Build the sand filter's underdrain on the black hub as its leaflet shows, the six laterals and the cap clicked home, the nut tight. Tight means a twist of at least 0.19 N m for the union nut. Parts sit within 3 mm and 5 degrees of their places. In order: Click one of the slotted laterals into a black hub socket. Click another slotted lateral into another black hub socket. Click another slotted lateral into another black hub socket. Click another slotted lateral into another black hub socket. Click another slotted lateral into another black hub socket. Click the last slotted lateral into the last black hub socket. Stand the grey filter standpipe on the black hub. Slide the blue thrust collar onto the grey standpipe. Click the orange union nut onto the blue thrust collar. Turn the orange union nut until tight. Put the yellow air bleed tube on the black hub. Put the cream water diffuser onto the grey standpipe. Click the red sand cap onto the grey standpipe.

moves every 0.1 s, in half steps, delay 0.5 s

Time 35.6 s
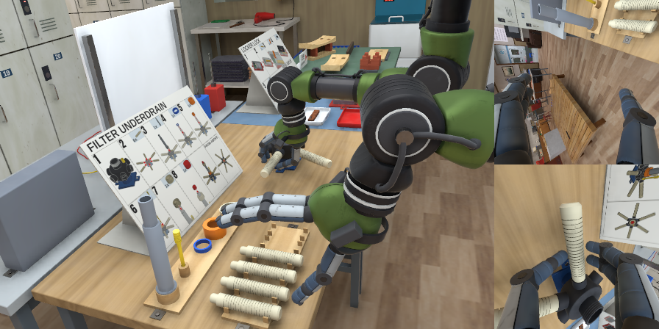C527 R507633511455584529421447532027t500478645i512522646m488522646e588564451 L499588356419556518555583488126t500575645i512426647m488426647e619548331

R498468407505452488500
R491486371504434484500
R487502348505420481500
R484510334507414480500
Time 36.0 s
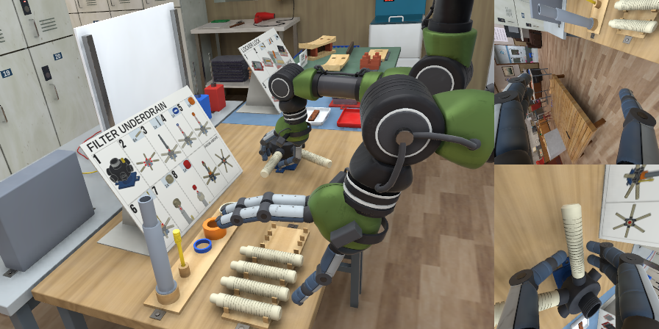C527 R509630510455584529421447531030t500476645i512523646m488523646e589564450 L499588356419556518555583488126t500575645i512426647m488426647e619548331

R482514328507410480500
R481516326507408480500
R481516326507408480500
R482516324507408480500
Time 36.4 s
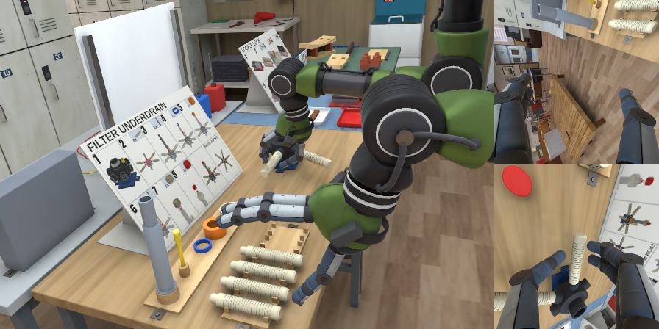C527 R508625495455587519412452507031t500475646i512523646m488524646e594564447 L499588356419556518555583488126t500575645i512426647m488426647e619548331

R480516325509408479500
R481516329510410478500
R481514342512414477500
R488512373511430480500
